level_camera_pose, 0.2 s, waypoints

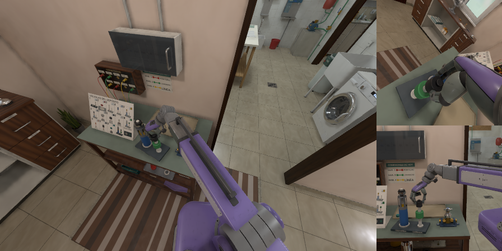R -219 666 486, 1 100 1, -100 1 2, 36, tips 16 20 122, 23 70 123, 6 71 122, -8 31 76, -18 31 68. Base. Head 4 49. Camera 863, 0 76 66, 100 0 0
R445666371501600501400501502036t500500500i500500500m500500500r500500500l500500500 B500500500 E500500

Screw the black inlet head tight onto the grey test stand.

R445666372500600501403500526019t500511497i500494499m500496499r500499496l502500496
